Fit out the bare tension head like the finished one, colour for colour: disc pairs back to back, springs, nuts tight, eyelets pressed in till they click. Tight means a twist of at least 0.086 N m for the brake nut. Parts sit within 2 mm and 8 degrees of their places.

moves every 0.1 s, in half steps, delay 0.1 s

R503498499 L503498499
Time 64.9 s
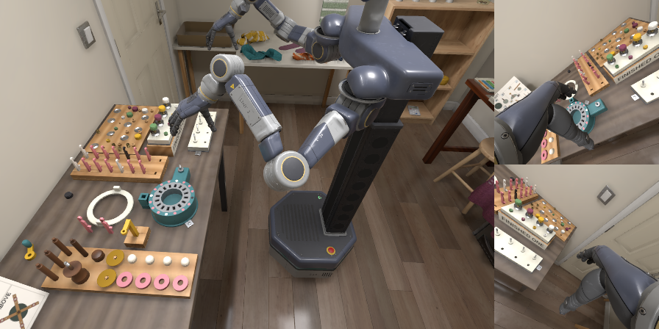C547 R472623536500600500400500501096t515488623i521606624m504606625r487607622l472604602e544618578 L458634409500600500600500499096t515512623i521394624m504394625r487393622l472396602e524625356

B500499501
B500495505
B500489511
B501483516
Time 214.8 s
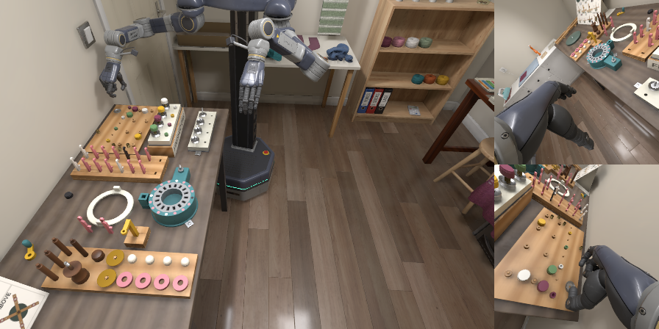C547 R347672517501600500476500403029t516516607i516577608m506544574r490540566l478539560e362633619 L499637453500600500526500596096t515512623i521394624m504394625r487393622l472396602e567628503

R485576503499492502500
R499556502
R502530501501498503500
R502508501
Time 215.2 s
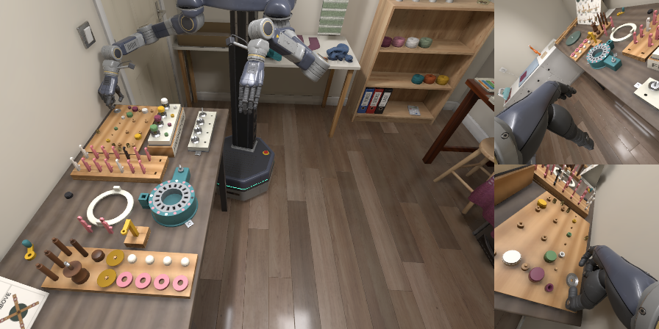C547 R342688518500600499481499402029t516516607i516577608m506544574r490540566l478539560e364642619 L499637453500600500526500596096t515512623i521394624m504394625r487393622l472396602e567628504

hold
hold
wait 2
R504498502
R504498500
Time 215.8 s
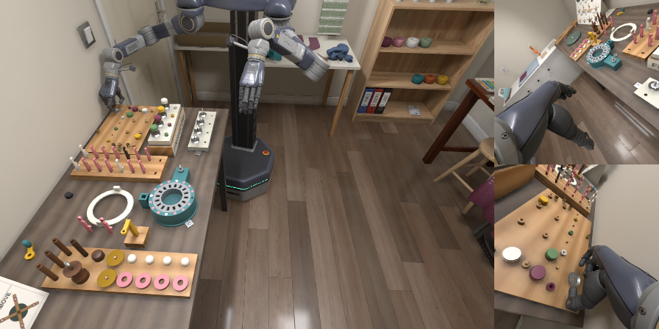C547 R342689518500600500482500402029t516516607i516577608m506544574r490540566l478539560e365642619 L499637453500600500526500596096t515512623i521394624m504394625r487393622l472396602e567628504

hold
hold
hold
R492506502502500505500
R486516501501500510500
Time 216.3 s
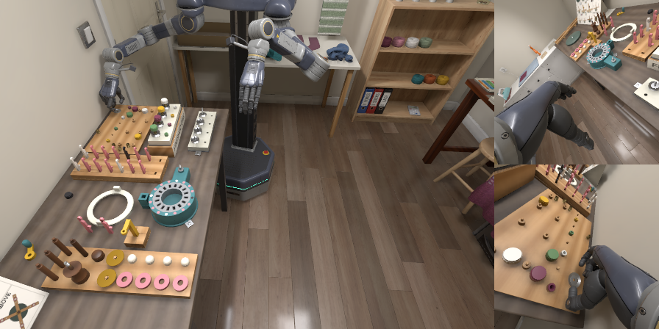C547 R342689517500600500482500402029t516516607i516577608m506544574r490540566l478539560e365642619 L499637453500600500526500596096t515512623i521394624m504394625r487393622l472396602e567628504

R487524499501500507500
R490528501
R496522503501500503500
R501512503
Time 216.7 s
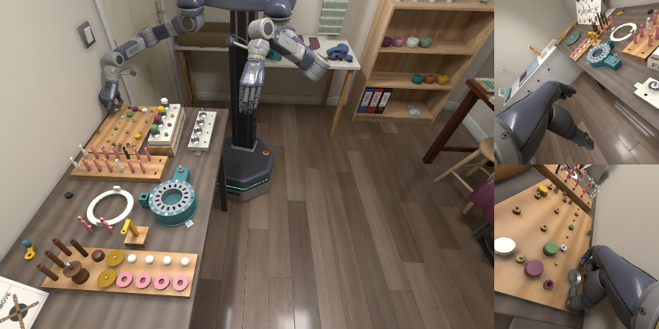C547 R339695517495600501482500402029t516516607i516577608m506544574r490540566l478539560e365644618 L499637453500600500526500596096t515512623i521394624m504394625r487393622l472396602e567628504

R502506501
hold
Ri500501500
hold
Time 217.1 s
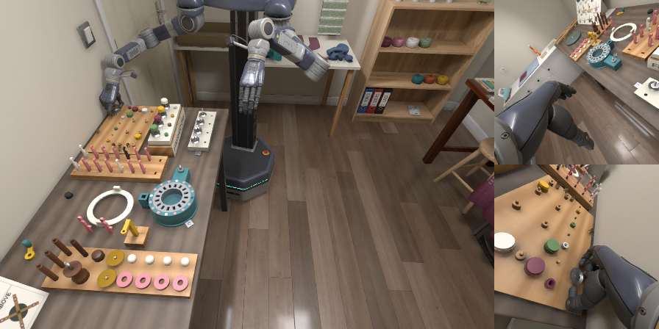C547 R339696517494600501482500402029t516516607i516577608m506544574r490540566l478539560e366645618 L499637453500600500526500596096t515512623i521394624m504394625r487393622l472396602e567628504

Rt501506499i501496500
Ri501495500
hold
Rt500503500i500495500
Ri500495500
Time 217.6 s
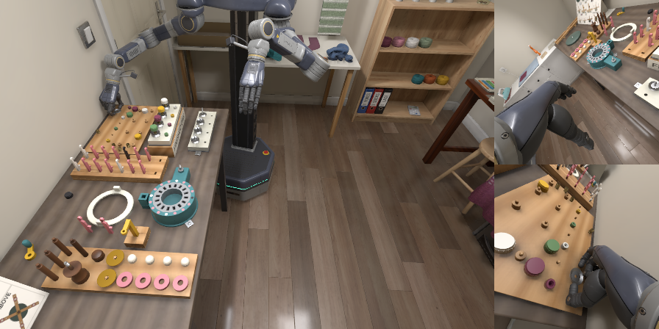C547 R339697517494600501482500402022t517522606i517573607m506544574r490540566l478539560e366645618 L499637453500600500526500596096t515512623i521394624m504394625r487393622l472396602e567628504

Ri500495500
Rt500496500i501495500
Rt500500499i500499500
Rt500504499i500498499m500500497r500501498l501501498
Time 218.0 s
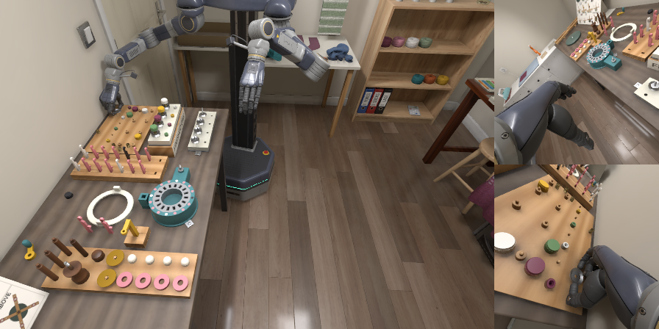C547 R339697517494600501482500402020t517521606i517568607m506544574r490540566l478539560e366645618 L499637453500600500526500596096t515512623i521394624m504394625r487393622l472396602e567628504

Ri500499499r500500497
R501498503t500505499i500497499m500500497l501500497
R501494503t501504499m500500497r500500497l500500498e496492500
R502490501m500500497r500500497l500500498
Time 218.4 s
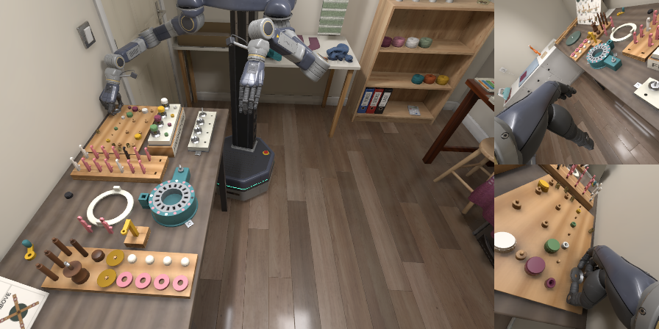C547 R339697518494600501482500402017t516524606i517568607m506544571r491540563l479539557e366645618 L499637453500600500526500596096t515512623i521394624m504394625r487393622l472396602e567628503

R502486501i501496500m500500497r500500497l500500498
R506478501498500499500m500500497r500500497l500501498
R532466499499500493500
R554458498498500487500i500496498m500500497r499501498l500501498
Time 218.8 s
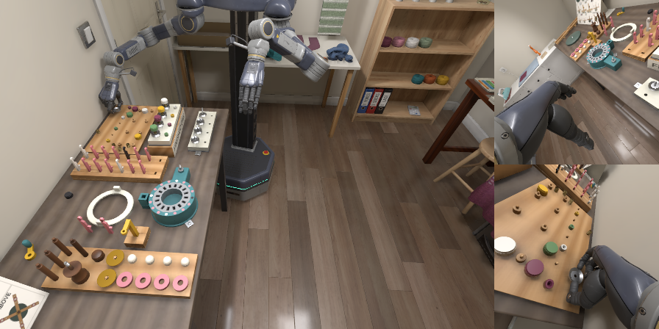C547 R340693518495600501482500402016t517525606i518568608m506544567r491540559l479540554e365643619 L499637453500600500526500596096t515512623i521394624m504394625r487393622l472396602e567628503

R541454500e494482503
R518452501e490474501
R516436500500492500500m500501500r500502499e487468495
R531424497500486500500e485462494
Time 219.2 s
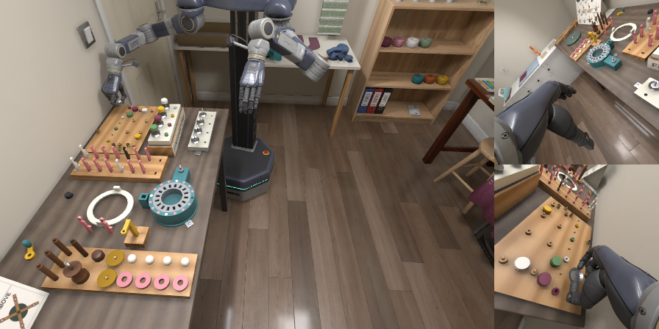C547 R347683517500600500482500402016t518525606i517568608m506544564r490541558l478541553e364640620 L499637453500600500526500596096t515512623i521394624m504394625r487393622l472396602e567628503

R557430495500480500500
R581444494500476500500
R595462493500474500500
R601476491501474498500e491490479
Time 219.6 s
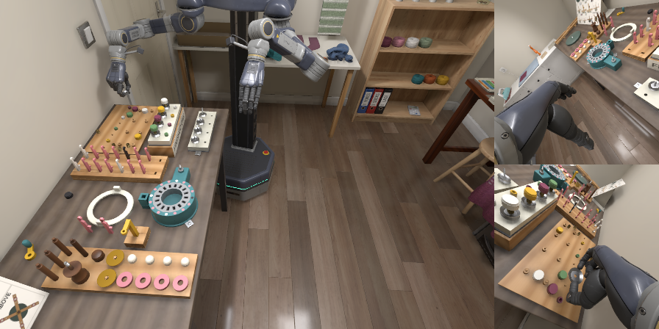C547 R361669516499600500498500400017t518525606i517569608m506545565r490543557l478541552e361633619 L499637453500600500526500596096t515512623i521394624m504394625r487393622l472396602e567628503

R602482490501474498500e489488474
R602482490500474500500e489492471
R602482490498472499500e489492462
R601482491500472500500e487490457
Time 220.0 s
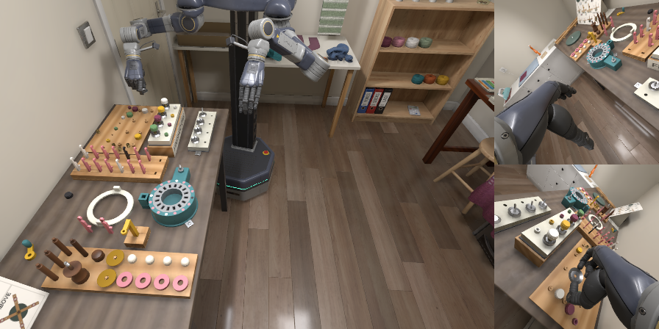C547 R383665513499600500519500402017t518525606i517569608m506545565r490543557l478541552e359631614 L499637453500600500526500596096t515512623i521394624m504394625r487393622l472396602e567628503

R601482491500474500500e488488448
R602482492501474498500e489488441
R602482492501474498500e492486432
R602482490498474499500e495482426
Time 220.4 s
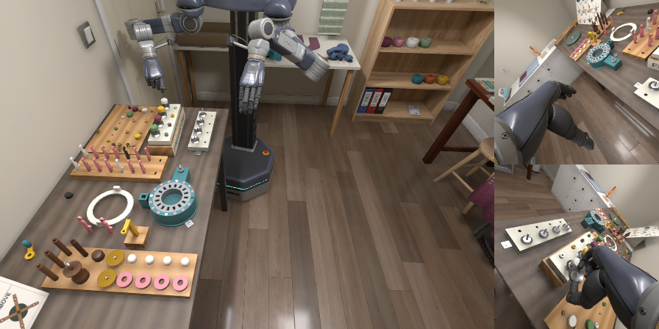C547 R405661511500600500538500408017t518525606i517569608m506545565r490543557l478541552e357628602 L499637453500600500526500596096t515512623i521394624m504394625r487393622l472396602e567628503

R602482490498474499500t499502500i501495498
R601482491500474500500
R601488491500474500500
R598498492500476500500e520488410
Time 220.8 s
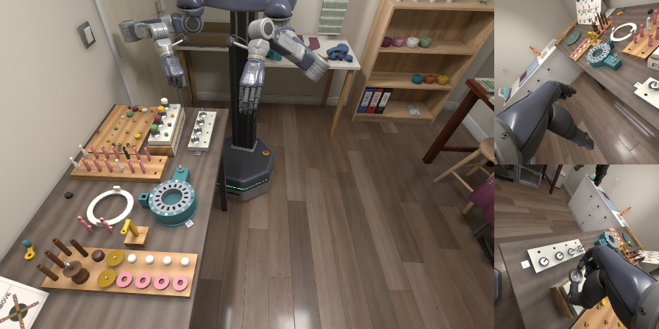C547 R428658509500600500556500417017t517524607i517568608m506545565r490543557l478541552e357624585 L499637453500600500526500596096t515512623i521394624m504394625r487393622l472396602e567628503

R586526493498476499500e521504429
R568558496499474497500
R538580498501474498500
R512586500500476500500
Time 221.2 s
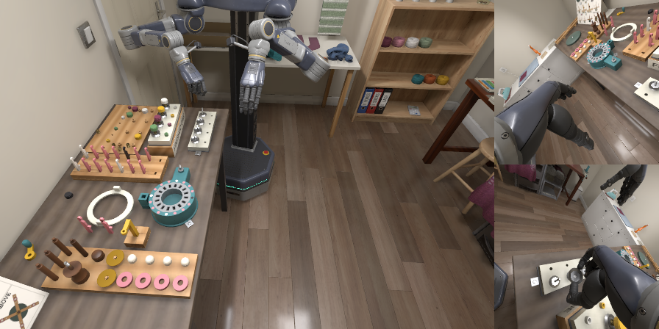C547 R445666507500600500571500430017t517524607i517568608m506545565r490543557l478541552e361626569 L499637453500600500526500596096t515512623i521394624m504394625r487393622l472396602e567628503

R503574504498482499500e505540512
R500552504498488499500
R499528502
hold
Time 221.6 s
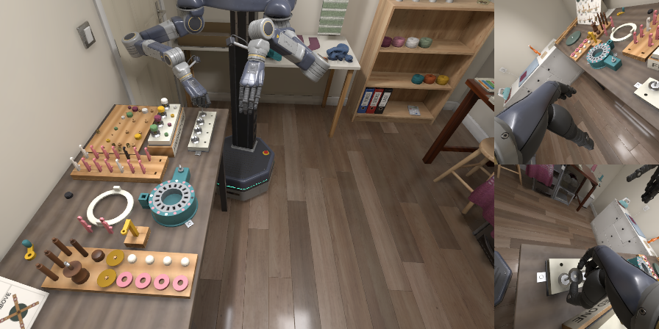C547 R445680507500600500579500439017t517524607i517568608m506545565r490543557l478541552e363635570 L499637453500600500526500596096t515512623i521394624m504394625r487393622l472396602e567628503

hold
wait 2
R501500503
R498500504
hold
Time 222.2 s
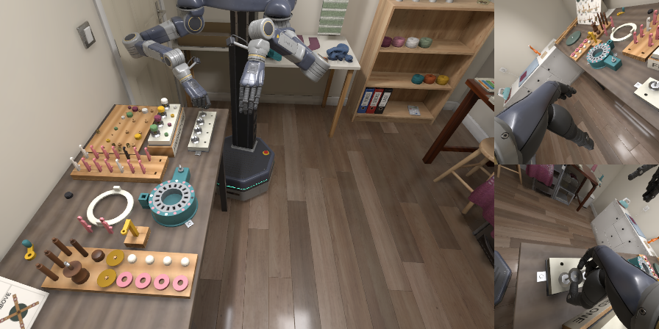C547 R445681507500600500579500439017t517524607i517568608m506545565r490543557l478541552e363636570 L499637453500600500526500596096t515512623i521394624m504394625r487393622l472396602e567628503

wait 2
R503500504
R504500505
R504504505
R503506504
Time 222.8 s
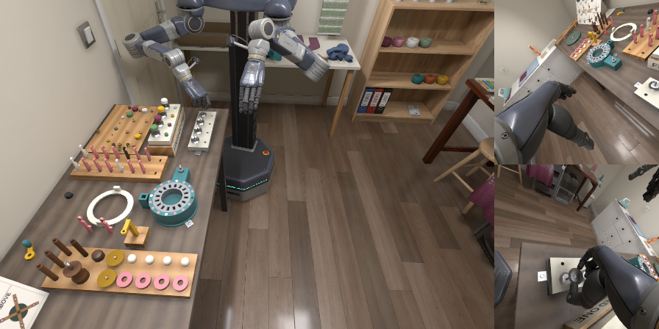C547 R445681507500600500579500439017t517524607i517568608m506545565r490543557l478541552e363636570 L499637453500600500526500596096t515512623i521394624m504394625r487393622l472396602e567628503

R500504500
R500502500
hold
R501500503
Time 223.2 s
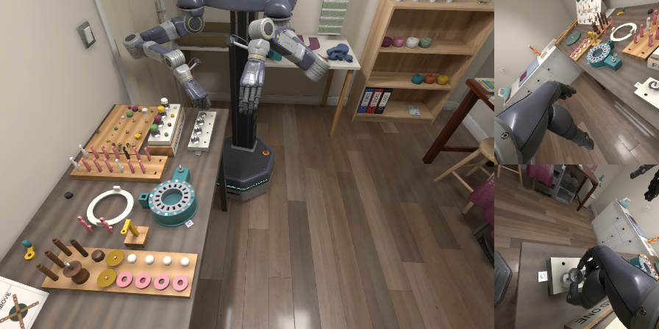C547 R446682507500600500579500439017t517524607i517568608m506545565r490543557l478541552e363637570 L499637453500600500526500596096t515512623i521394624m504394625r487393622l472396602e567628503

hold
hold
R499510502
R499522502
R501530503
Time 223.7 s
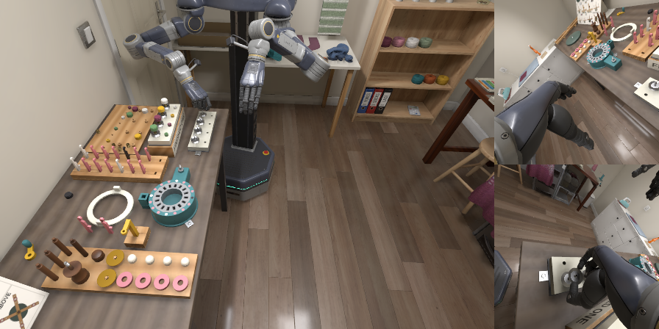C547 R446684507500600500579500439017t517524607i517568608m506545565r490543557l478541552e363637571 L499637453500600500526500596096t515512623i521394624m504394625r487393622l472396602e567628503

R501530503
R499522502
R502512501
hold
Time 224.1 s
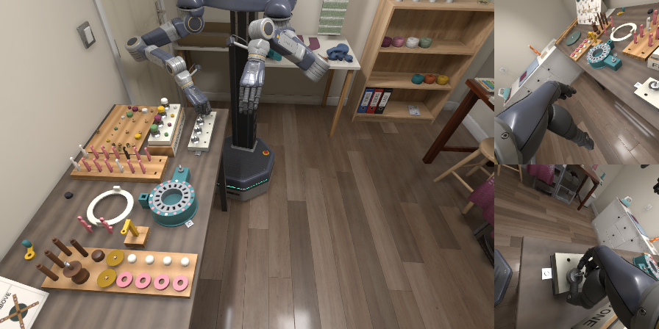C547 R446690508500600500579500439017t517524607i517568608m506545565r490543557l478541552e364641572 L499637453500600500526500596096t515512623i521394624m504394625r487393622l472396602e567628503

R501500503
hold
hold
hold
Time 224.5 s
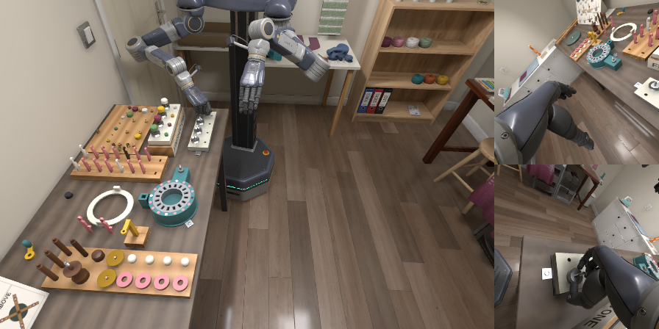C547 R446690508500600500579500439017t517524607i517568608m506545565r490543557l478541552e364641572 L499637453500600500526500596096t515512623i521394624m504394625r487393622l472396602e567628503

hold
Ri500497499
Rt500501500i500499500
Rt500499500i500501500
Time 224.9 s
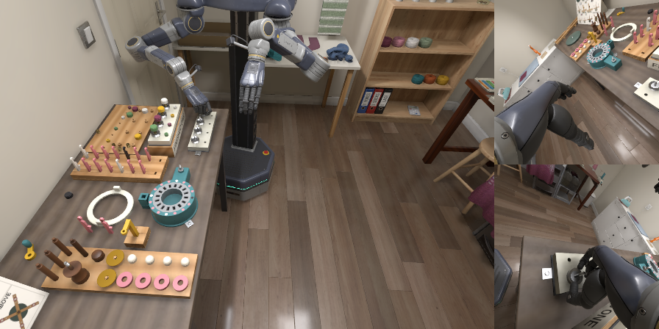C547 R446690508500600500579500439017t517524607i517568608m506545565r490543557l478541552e364641572 L499637453500600500526500596096t515512623i521394624m504394625r487393622l472396602e567628503

Rt500497500i500502500
Rt500496501i500504500
Rt500497500m500499503r500499502l500500502
Rt500499499m500499505r500500504
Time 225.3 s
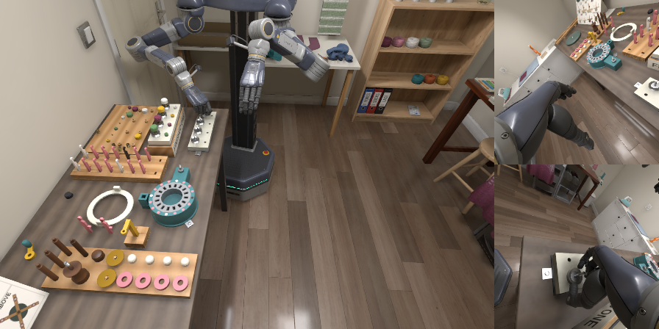C547 R446690508500600500579500439022t517521608i517571608m506545565r490542557l478541553e364641572 L499637453500600500526500596096t515512623i521394624m504394625r487393622l472396602e567628503

Rm500499507r500499504l501498503
Rm500500506l501498503
Rr500500502l501499503
R499494502r500500502l500500502
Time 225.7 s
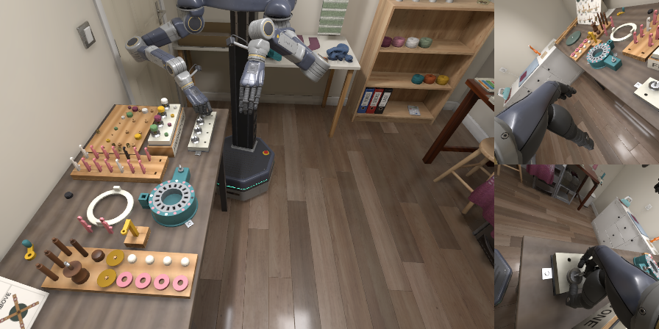C547 R446690508500600500579500439022t517521607i517572608m506544573r490541562l479539556e364641572 L499637453500600500526500596096t515512623i521394624m504394625r487393622l472396602e567628503

R499484502m500500501r500500502l500500502
R501470503r500500502l500500502
R502446501r500500502e494468485
R500426500e491454484
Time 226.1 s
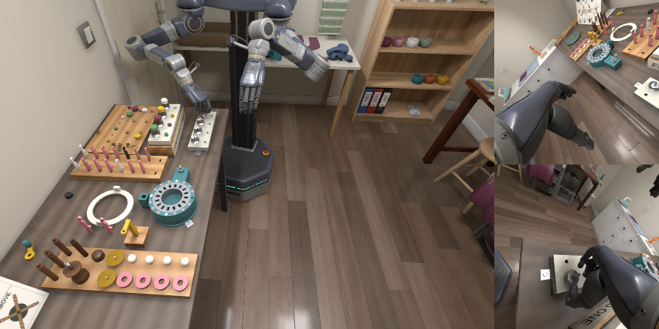C547 R446685508500600500579500439023t517521606i517572608m506544574r490541564l479539559e364639572 L499637453500600500526500596096t515512623i521394624m504394625r487393622l472396602e567628503

R491410495500504500500r500499501
R476410485500510500500
R454428468500512500500r500499501
R431452451500512500500
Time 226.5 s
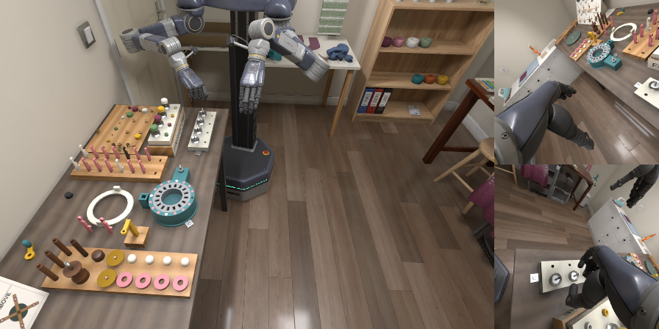C547 R442667505500600499576500435023t517521606i517572608m506544574r490541566l479539559e362629569 L499637453500600500526500596096t515512623i521394624m504394625r487393622l472396602e567628503

R420476442500512500500e496490507
R416492440500512500500e497494505
R416498440500512500500e500500500
R416498440500512500500e503498490
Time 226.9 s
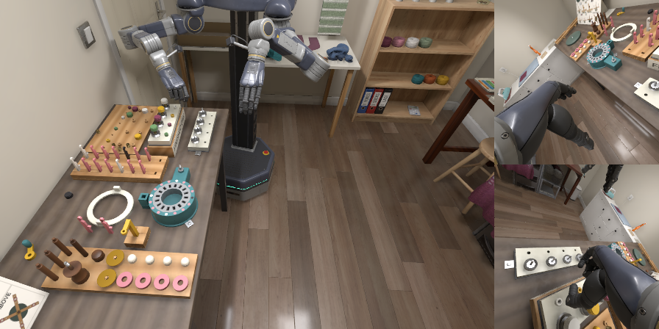C547 R424662492500600500570500428023t517521606i517572608m506544574r490540566l479539559e361626571 L499637453500600500526500596096t515512623i521394624m504394625r487393622l472396602e567628504

R416498440499512502500e504498489
R416498440499512502500e507494479
R416500440499512502500e509494475
R417498439500512500500e512494470
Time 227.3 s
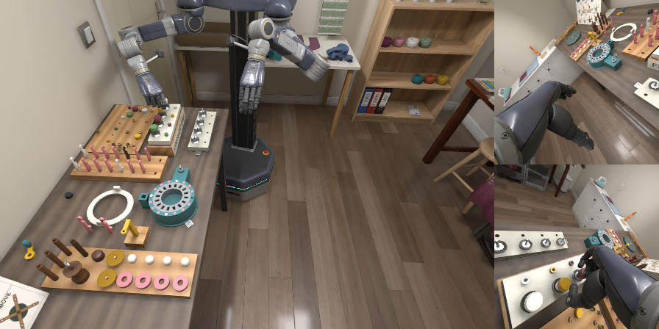C547 R406662478500600500563500422023t517521606i517572608m506544574r490540566l479539559e361626569 L499637453500600500526500596096t515512623i521394624m504394625r487393622l472396602e567628504

R417496439500512500500e516490463
R416498440499514502500
R416502440499514502500
R420514442499512502500
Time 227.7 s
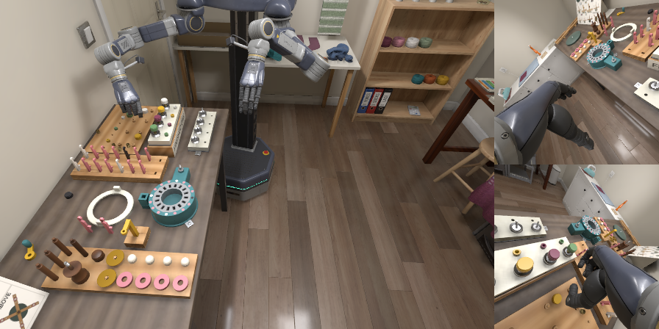C547 R387662464500600501555500417023t517521606i517572608m506544574r490540566l479539559e365624561 L499637453500600500526500596096t515512623i521394624m504394625r487393622l472396602e567628504

R433540452499512502500
R450568463497512501500
R469588481499512502500e520532484
R489590494499512502500e511536497
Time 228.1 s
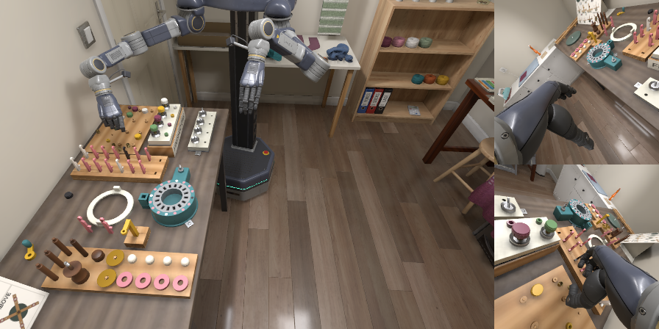C547 R374673454501600500548500412023t517521606i517572608m506544574r490540566l479539559e371626552 L499637453500600500526500596096t515512623i521394624m504394625r487393622l472396602e567628504

R497574501499510502500
R501552503499506502500
R503526504
R503510504
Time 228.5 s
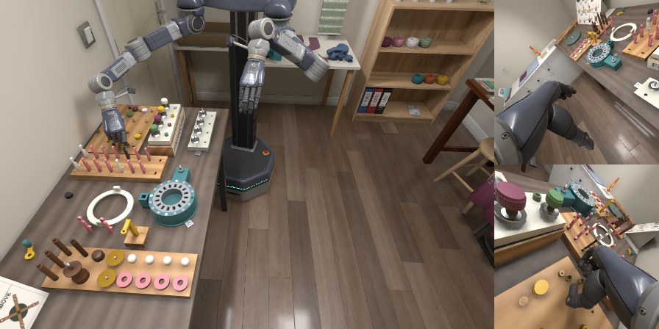C547 R373688453500600500542500409023t517521606i517572608m506544574r490540566l479539559e373633552 L499637453500600500526500596096t515512623i521394624m504394625r487393622l472396602e567628503

hold
hold
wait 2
R502514501t500505500i500495500
R502532501
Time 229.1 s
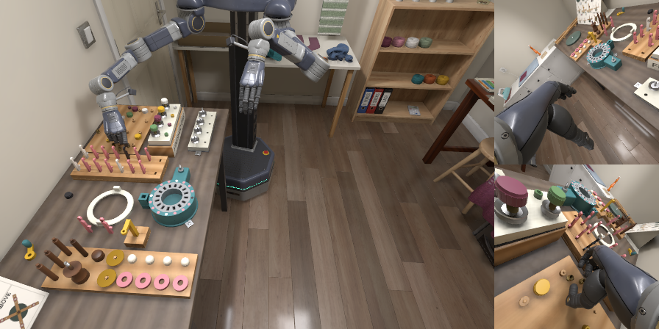C547 R373688453500600500542500409023t517521606i517572608m506544574r490540566l479539559e373634552 L499637453500600500526500596096t515512623i521394624m504394625r487393622l472396602e567628503

R502532501i500495500
R502522501t500502500i500498500
R502510501t500502500
Rt500498500i500499500
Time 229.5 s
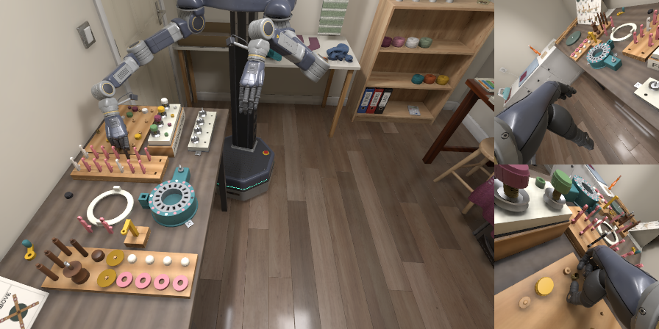C547 R373695453500600500543500410015t517526607i517567608m506544574r490540566l479539559e375637551 L499637453500600500526500596096t515512623i521394624m504394625r487393622l472396602e567628503

Rt500502499i501495498m500500499r500500498l500500499
Rt500501499i500498499m499500500r499500500l501500500
Rt500502500i500497500m500500501
Rt501504500i501496501m500500501r500500501l500500501
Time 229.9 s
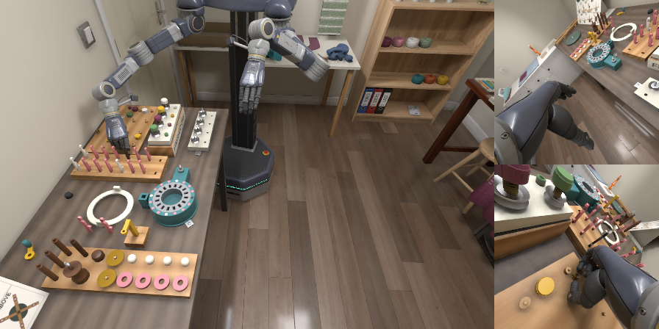C547 R373695453500600500542500409011t517527606i518564607m506544574r490540566l479539559e375637551 L499637453500600500526500596096t515512623i521394624m504394625r487393622l472396602e567628503

hold
Rt500504500i500495500
Rt500503500i500495500
Rt500503500i500495500
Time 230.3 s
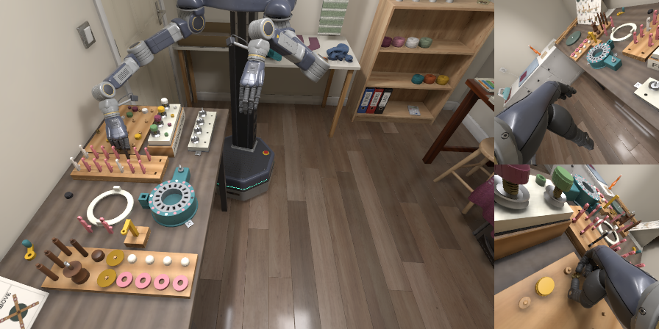C547 R373695453500600500542500409005t517531606i518559608m506543574r490540566l478539560e375637551 L499637453500600500526500596096t515512623i521394624m504394625r487393622l472396602e567628503

Rt500499500i500499500
Rt500501499i500498498m500500498r500500499l501500499
Rt501503498i501497497m500500497r500500497l501500497
R501492503t501504498i501496498m500500497
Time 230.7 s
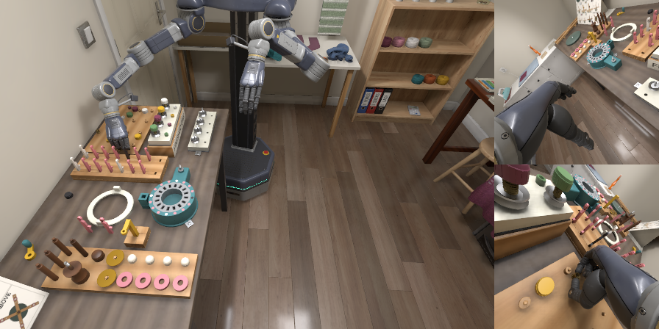C547 R373695453500600500542500409003t517532606i518557608m506544573r490540566l479539559e375637551 L499637453500600500526500596096t515512623i521394624m504394625r487393622l472396602e567628503

R501480503m500500497r500500497l501500497
R501462503m500500497r500500497l501500497
R503444504t500502499m500500497r500500497
R503422504498502499500m500500497r500500497l500500498e485460503
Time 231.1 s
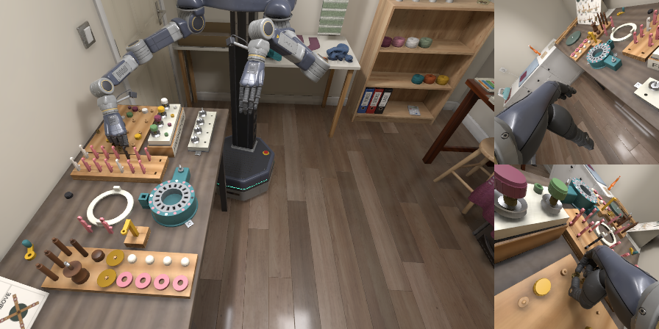C547 R373690453500600500542500409002t518534606i519557608m506544569r490540561l479539555e374636551 L499637453500600500526500596096t515512623i521394624m504394625r487393622l472396602e567628503

R503406504500504500500
R507398504500510500500m500500497r500501498l500501499
R520398504500518500500
R545416506500520500500e486456513
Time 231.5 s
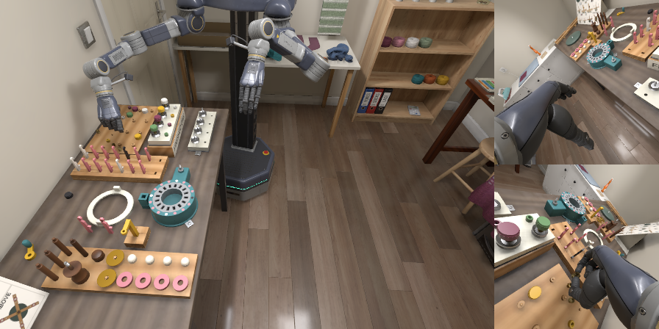C547 R374669453500600500537500407002t518534606i519557608m506544566r490540559l479540553e370626553 L499637453500600500526500596096t515512623i521394624m504394625r487393622l472396602e567628504

R573440508500520500500m500501499r499501499l500501499e490462510
R593468510501520498500e496472503
R603490511501520498500e502480496
R605500512501520498500e507480488
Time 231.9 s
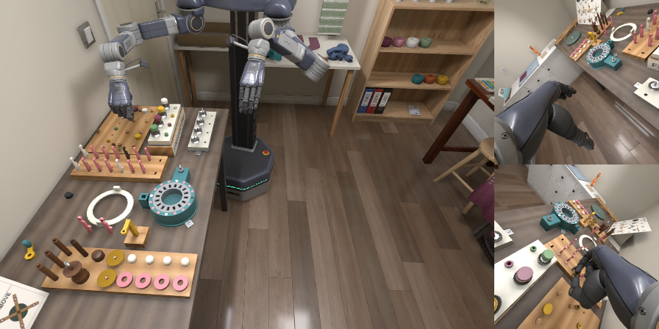C547 R390658455500600500522500403002t518534606i519557608m506545564r490541558l478541552e367618556 L499637453500600500526500596096t515512623i521394624m504394625r487393622l472396602e567628503

R605502512500520500500
R606502510500520500500
R605502512499520497500
R605504512499520497500e536482456
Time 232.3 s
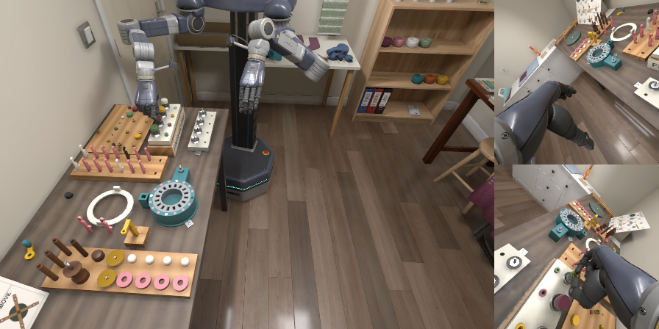C547 R413659457499600500508500400002t518534606i519557608m506545564r490541558l478541552e370613552 L499637453500600500526500596096t515512623i521394624m504394625r487393622l472396602e567628503

R603506511500520500500e542478452
R599518511500520500500e549492449
R590538511500520500500e553506449
R564564508500520500500
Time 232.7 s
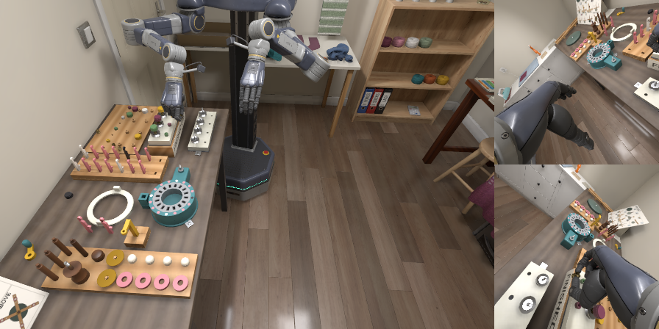C547 R436662459500600500493500400002t518534606i519557608m506545564r490541558l478541552e378610542 L499637453500600500526500596096t515512623i521394624m504394625r487393622l472396602e567628504

R536580506501518498500
R514572503501514498500
R503552504500510500500e515526490
R500528504e507508495
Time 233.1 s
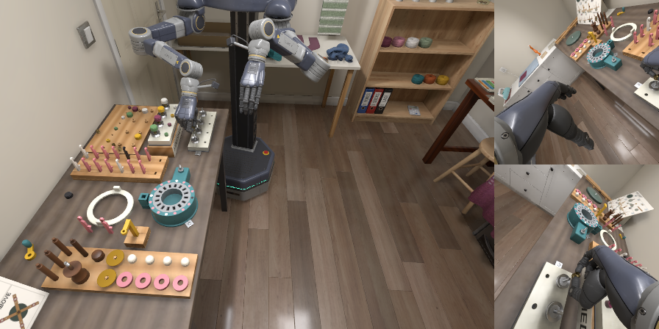C547 R443678460500600500481500402002t518534606i519557608m506545564r490541558l478541552e386617535 L499637453500600500526500596096t515512623i521394624m504394625r487393622l472396602e567628503

R501510503e504502497
R499500502e500502500
hold
hold
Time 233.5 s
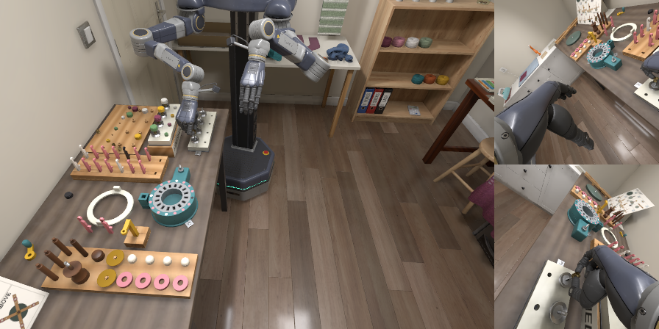C547 R443681460500600500479500402002t518534606i519557608m506545564r490541558l478541552e387618535 L499637453500600500526500596096t515512623i521394624m504394625r487393622l472396602e567628503

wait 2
R498500504
R498506504
R498512504
R499524502
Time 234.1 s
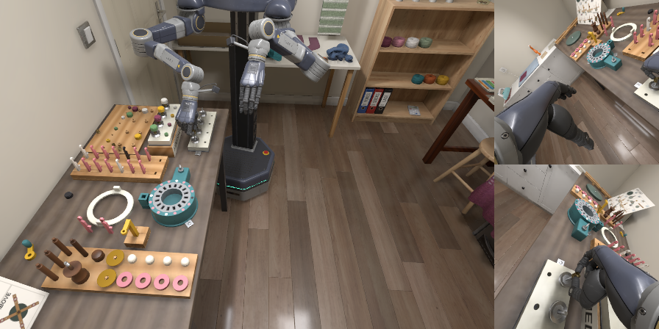C547 R443682460500600500479500402002t518534606i519557608m506545564r490541558l478541552e387618535 L499637453500600500526500596096t515512623i521394624m504394625r487393622l472396602e567628503

R499534502
R501530503
R501520503
R501510503
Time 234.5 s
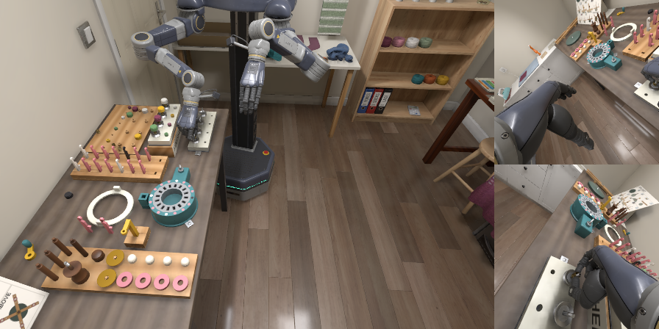C547 R443688460500600500479500402002t518534606i519557608m506545564r490541558l478541552e387622535 L499637453500600500526500596096t515512623i521394624m504394625r487393622l472396602e567628503

R499502502
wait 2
Rt500501500i500498499
Rt501500500i500499500
Rt500498500i500501500
